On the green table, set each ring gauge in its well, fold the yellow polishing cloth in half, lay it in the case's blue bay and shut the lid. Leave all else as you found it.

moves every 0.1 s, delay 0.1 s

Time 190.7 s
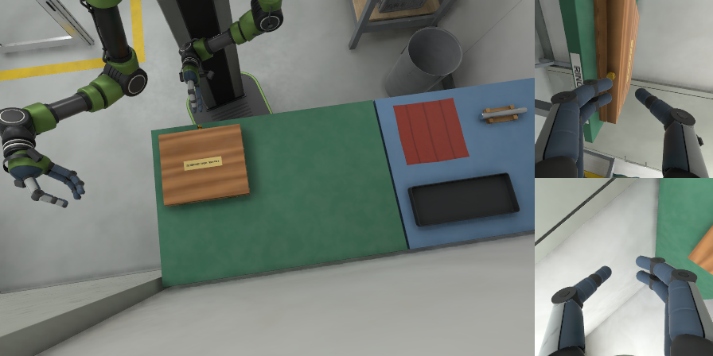C578 R378684277571533438514581558034t500474646i512525647m488525647e388721382 L436758371513522403503402479032t500525646i512476647m488476647e504724445

hold
hold
hold
hold
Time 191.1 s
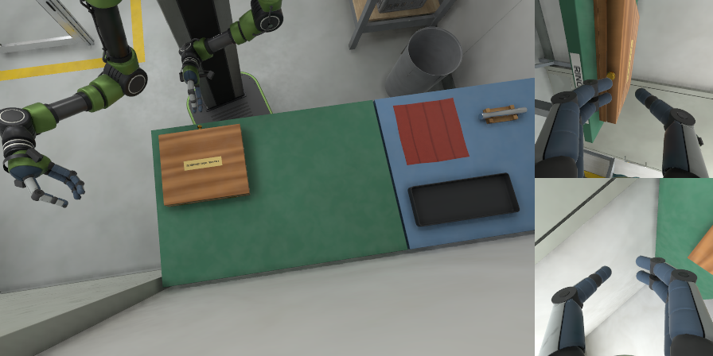C578 R378684277571533438514581558034t500474646i512525647m488525647e388721382 L436758371513522403503402479032t500525646i512476647m488476647e504724445

done
